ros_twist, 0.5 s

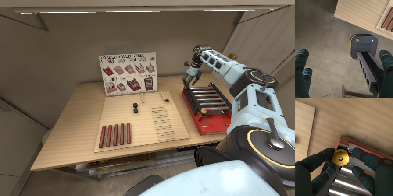R 479 -571 129, 0 0 -100, 0 -100 0, 29, tips 18 -24 132, 19 21 131, -19 22 131, -19 -22 131. L 349 340 387, 0 0 -100, 0 -100 0, 112, tips 19 66 131, 19 -66 131, -19 -66 131, -19 66 131. Base. Head -28 46. Camera 122 -37 560, 61 -33 -72, -48 -88 0

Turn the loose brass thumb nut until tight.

right_twist: {linear: {x: -0.045, y: -0.002, z: 0.000}, angular: {x: 0.00, y: 0.00, z: 0.00}}
right_gripper: {position: 0.026}
right_thumb: {thumb_x: 0.000, thumb_y: -0.008, thumb_z: 0.002}
right_index: {index_x: 0.000, index_y: -0.005, index_z: -0.002}
right_middle: {middle_x: 0.000, middle_y: 0.000, middle_z: 0.000}
right_ring: {ring_x: 0.000, ring_y: 0.000, ring_z: 0.000}
left_twist: {linear: {x: 0.000, y: -0.004, z: 0.001}, angular: {x: 0.00, y: 0.00, z: 0.00}}
left_gripper: {position: 0.112}
left_thumb: {thumb_x: 0.000, thumb_y: 0.000, thumb_z: 0.000}
left_index: {index_x: 0.000, index_y: 0.000, index_z: 0.000}
left_middle: {middle_x: 0.000, middle_y: 0.000, middle_z: 0.000}
left_ring: {ring_x: 0.000, ring_y: 0.000, ring_z: 0.000}
cmd_vel: {linear: {x: 0.001, y: -0.001}, angular: {z: 0.001}}
head: {pan: 0.00, tilt: 0.00}
